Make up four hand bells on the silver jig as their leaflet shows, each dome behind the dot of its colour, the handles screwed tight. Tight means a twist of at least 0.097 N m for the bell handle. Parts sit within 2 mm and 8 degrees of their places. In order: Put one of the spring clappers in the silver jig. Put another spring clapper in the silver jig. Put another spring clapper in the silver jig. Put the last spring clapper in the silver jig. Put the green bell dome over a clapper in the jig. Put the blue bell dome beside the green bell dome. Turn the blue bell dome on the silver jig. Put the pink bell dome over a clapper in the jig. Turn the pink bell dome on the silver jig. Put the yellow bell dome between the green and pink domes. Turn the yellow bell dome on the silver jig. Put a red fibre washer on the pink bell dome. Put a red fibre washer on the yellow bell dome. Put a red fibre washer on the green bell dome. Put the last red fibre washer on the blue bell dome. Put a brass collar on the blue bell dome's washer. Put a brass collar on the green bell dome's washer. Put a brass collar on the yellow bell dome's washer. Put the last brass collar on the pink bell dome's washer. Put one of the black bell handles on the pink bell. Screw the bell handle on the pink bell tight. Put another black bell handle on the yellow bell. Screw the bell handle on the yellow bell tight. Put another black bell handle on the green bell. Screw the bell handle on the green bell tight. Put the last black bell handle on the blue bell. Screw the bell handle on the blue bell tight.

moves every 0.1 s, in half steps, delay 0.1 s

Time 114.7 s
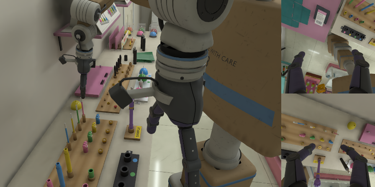C531 R444615449487599510490488599070t500456646i500543646e479524483 L512568315501600500467500594126t500575646i500426647e556494283

R462532582500540515500
R465552574499542517500
R470566563499540517500
R472574558499538517500
R474576554498538519500
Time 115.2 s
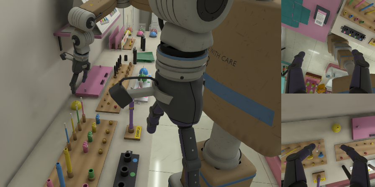C531 R434625469480597517527489596070t500456646i500543646e481533491 L512568315501600500467500594126t500575646i500426647e556494283

R476574550496536518500
R478568549497534516500
R482556540498528514500
R486542527498520510500
R492530514499512506500
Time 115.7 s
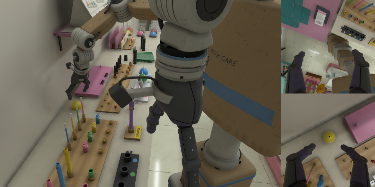C531 R426647486473593523561498579070t500456646i500543646e481546491 L512568315501600500467500594126t500575646i500426647e556494283

R498518504500504504500
R503508499
R503500497499500502500
hold
hold
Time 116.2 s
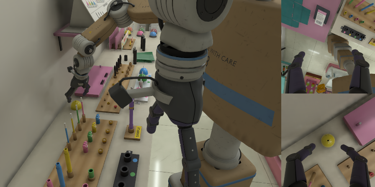C531 R424652488472593525566500575070t500456646i500543646e481550490 L512568315501600500467500594126t500575646i500426647e556494283

hold
hold
R504494495
hold
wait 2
R500508500
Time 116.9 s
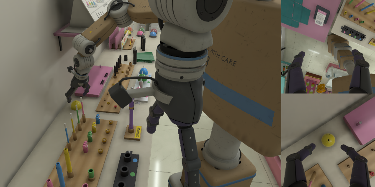C531 R425652487472593524566500575070t500456646i500543646e481550490 L512568315501600500467500594126t500575646i500426647e556494283

R498520504
R498530505
R492536508
R492536509e502546477
R494532508
